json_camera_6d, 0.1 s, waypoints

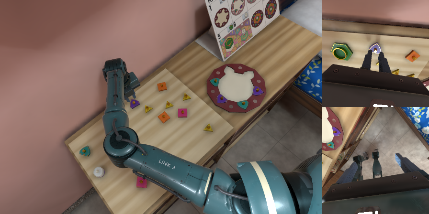R 592 -77 653, 11 44 89, 99 -10 -8, 110. L -130 -42 907, 12 43 90, 84 -52 14, 20. Base. Camera 1668, -11 -44 -89
{"right": {"position": [0.592, -0.077, 0.653], "rotation": [-0.054, -0.895, 0.444, 0.992, -0.097, -0.075], "gripper": 0.110}, "left": {"position": [-0.130, -0.042, 0.907], "rotation": [-0.531, -0.735, 0.422, 0.839, -0.525, 0.142], "gripper": 0.020}, "base": [0.000, 0.000, 0.000]}

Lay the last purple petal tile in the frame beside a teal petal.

{"right": {"position": [0.592, -0.077, 0.653], "rotation": [-0.054, -0.895, 0.444, 0.992, -0.097, -0.075], "gripper": 0.110}, "left": {"position": [-0.124, -0.027, 0.934], "rotation": [-0.531, -0.735, 0.421, 0.839, -0.525, 0.143], "gripper": 0.020}, "base": [0.000, 0.000, 0.000]}
